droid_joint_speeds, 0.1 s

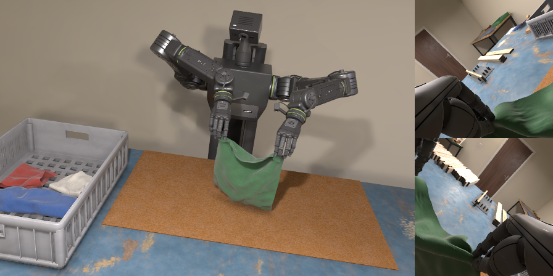R joints 129 19 -118 96 74 -57 85, 601 -21 243, 22 5 -97, 97 1 22, 0, tips 12 33 105, 19 42 106, 2 40 106, -11 38 102, -23 39 92. L joints 120 40 -116 86 88 -40 35, 660 158 240, 22 -11 -97, -92 31 -25, 0, tips 11 -33 104, 17 -43 106, 3 -43 106, -11 -38 103, -23 -40 92. Torso joints 620. Base. Camera 1864 26 807, -91 -7 -41, -12 99 10

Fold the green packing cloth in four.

[-0.02, 0.29, 0.08, -0.14, 0.06, 0.39, -0.79, 1.00, 0.000, 0.000, 0.000, 0.000, 0.000, 0.000, 0.000, 0.000, 0.000, 0.000, 0.000, 0.000, 0.000, 0.000, 0.000, 0.21, 0.04, 0.02, 0.20, -0.22, -0.09, 0.33, 1.00, 0.000, 0.000, 0.000, 0.000, 0.000, 0.000, 0.000, 0.000, 0.000, 0.000, 0.000, 0.000, 0.000, 0.000, 0.000, -0.002, 0.000, 0.000, 0.00]
